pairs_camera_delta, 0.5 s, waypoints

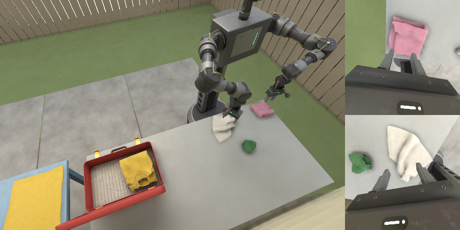R 391 29 1176, 3 57 82, -75 -53 39, 70. L 741 -115 1305, 1 58 82, -96 23 -15, 45. Base. Camera 1146, -3 -57 -82

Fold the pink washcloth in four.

R: position x=+0 y=+0 z=+0 | L: position x=-12 y=-1 z=-3 rotation rx=+0.3 ry=+1.2 rz=-0.8 | base forward=+0 left=+0 turn_left=+0.0
